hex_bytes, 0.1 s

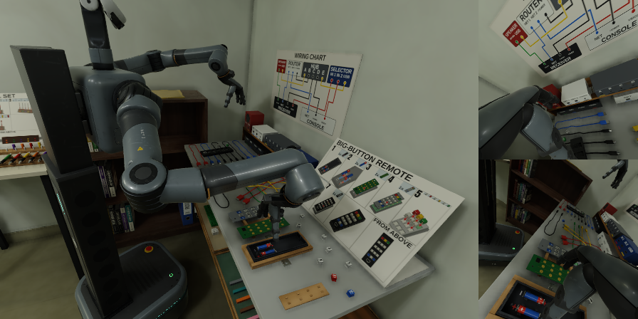R 120 476 532, -6 99 -9, -24 8 97, 95, tips 17 -10 123, 29 101 125, 6 101 125, -13 40 67. L -8 251 1148, 0 100 0, -68 0 -73, 96, tips 17 13 122, 29 -106 123, 6 -107 125, -18 -107 121. Camera 555, 3 44 90, 100 -6 0

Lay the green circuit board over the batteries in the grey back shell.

7C28CC8017C97C47783AE8018337FB7FD7E17FB8007D7801800800800800800800800800800000800800800800800800800800800800800800
